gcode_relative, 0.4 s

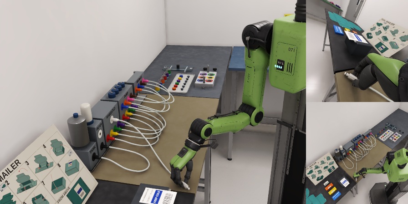R 489 -142 876, 5 8 -100, 100 -8 5, 8, tips 14 33 125, 24 57 126, 6 55 125, -10 40 59. Base. Camera 1125 663 1720, -49 -76 -43, -82 57 -6

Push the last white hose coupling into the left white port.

G91 G1 X13.8 Y-6.1 Z50.1 A6.9 B4.2 C-10.9 S0.0
M100 (index) -0.4 -1.1 -0.1
M100 (ring) 0.0 1.4 -2.5
